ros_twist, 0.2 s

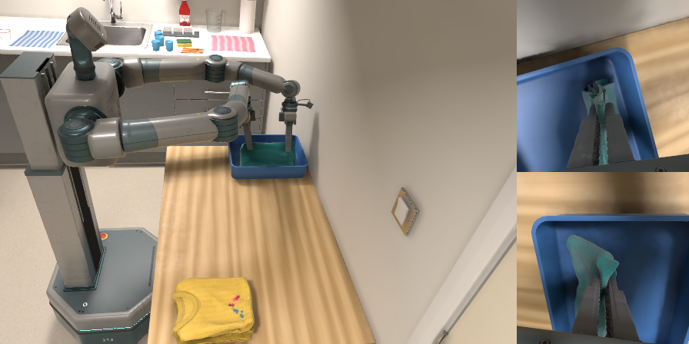R 641 123 883, 21 -13 -97, 16 98 -9, 9. L 807 101 883, 2 -35 -94, -15 -93 35, 9. Base. Camera 425 -1243 1798, 15 78 -61, 99 -13 8

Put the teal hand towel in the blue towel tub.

right_twist: {linear: {x: 0.000, y: 0.037, z: -0.041}, angular: {x: -0.04, y: 0.01, z: 0.13}}
right_gripper: {position: 0.005}
left_twist: {linear: {x: 0.000, y: 0.055, z: -0.041}, angular: {x: 0.07, y: -0.01, z: 0.12}}
left_gripper: {position: 0.005}
cmd_vel: {linear: {x: 0.000, y: 0.000}, angular: {z: 0.00}}
